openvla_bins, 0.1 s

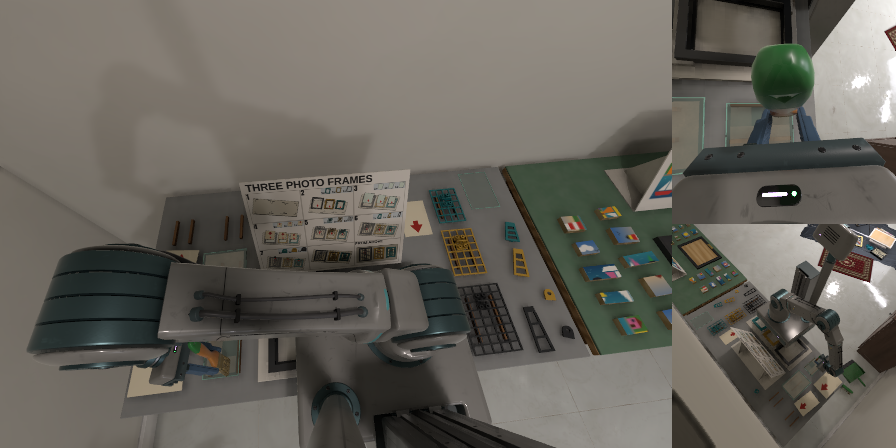R -285 317 641, 58 49 65, 15 73 -67, 35. Base. Head -6 62. Camera 796, 0 -47 -88

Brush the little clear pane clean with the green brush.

127 122 131 128 128 128 57 128 128 128 128 128
